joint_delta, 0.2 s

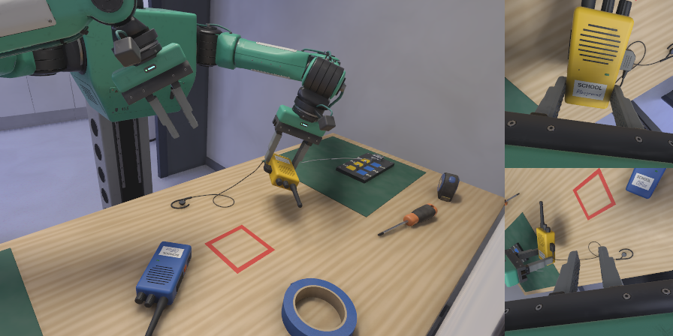R joints 93 51 -74 114 -84 79 -94, 561 -152 1083, 25 39 -89, -30 -84 -45, 26. L joints 85 34 -81 93 102 -91 22, 582 107 955, -20 -22 -95, -59 -75 30, 57. Torso joints 582. Camera 998 -424 1273, -62 64 -46, 68 72 9

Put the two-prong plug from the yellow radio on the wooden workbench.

R466487499569410412644500 L468525530491565496437490
